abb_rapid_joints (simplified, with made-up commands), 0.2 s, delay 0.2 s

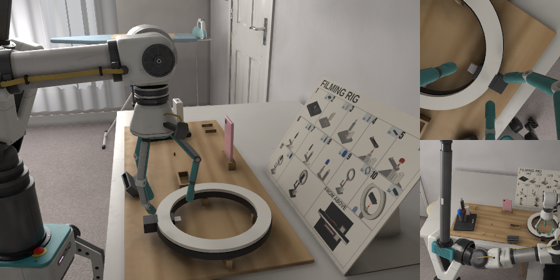R joints 143 68 -120 90 -78 93 4, 585 -405 94, 0 0 -100, -97 -25 0, 65, tips 0 -60 200, 25 15 200, -25 15 200. Torso joints 142. Base. Camera 707 -1001 476, -3 92 -39, 100 4 0
MoveAbsJ [142.7,67.9,-120.0,90.0,-77.8,93.0,4.2], v10, fine, tool0;
g_MoveTo 65.4;
Set_thumb [0.0,-60.0,199.6];
Set_index [24.8,14.6,199.8];
Set_middle [-24.5,14.5,199.6];
Set_torso [142.2];
Set_base [0.0,0.0,0.0];

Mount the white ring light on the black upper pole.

MoveAbsJ [139.8,68.8,-120.6,91.5,-79.0,90.1,4.3], v150, fine, tool0;
Set_thumb [0.0,-60.2,199.7];
Set_index [25.5,14.8,199.4];
Set_middle [-24.7,14.5,199.4];
Set_base [0.0,0.1,0.0];
